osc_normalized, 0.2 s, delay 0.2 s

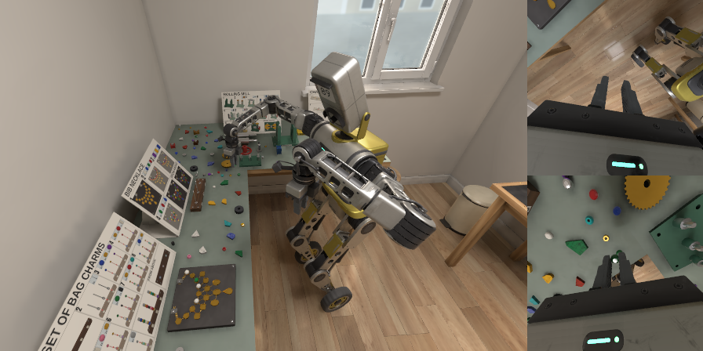R 409 -410 81, 1 0 -100, -69 -72 -1, 14. L 341 214 317, 0 -1 -100, -87 -49 1, 24. Base. Camera 634 673 877, -27 -73 -63, -93 35 -1

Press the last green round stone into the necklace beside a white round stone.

[0.094, 0.310, 0.013, -0.001, -0.004, 0.244, 1.00, 0.000, 0.000, 0.000, 0.000, 0.000, 0.000, 0.56, 0.000, 0.000, 0.000]
